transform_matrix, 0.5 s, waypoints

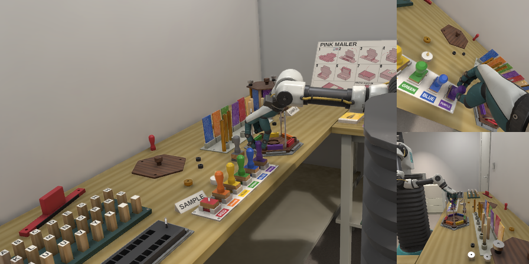R 457 -426 85, -1 1 -100, 97 -25 -1, 14, tips 15 30 124, 25 59 125, 6 60 125, -10 43 56, -22 42 51. Base. Camera 146 743 546, 38 -87 -32, -92 -37 -10
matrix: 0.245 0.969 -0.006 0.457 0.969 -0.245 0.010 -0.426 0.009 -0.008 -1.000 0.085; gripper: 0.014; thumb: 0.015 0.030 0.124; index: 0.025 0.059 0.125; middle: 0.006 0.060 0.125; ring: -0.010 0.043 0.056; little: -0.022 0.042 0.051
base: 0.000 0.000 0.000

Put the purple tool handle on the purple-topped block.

matrix: 0.968 0.251 -0.004 0.457 0.251 -0.968 0.007 -0.427 -0.002 -0.007 -1.000 0.084; gripper: 0.000; thumb: 0.020 0.054 0.115; index: 0.022 0.046 0.119; middle: 0.006 0.049 0.120; little: -0.021 0.042 0.050
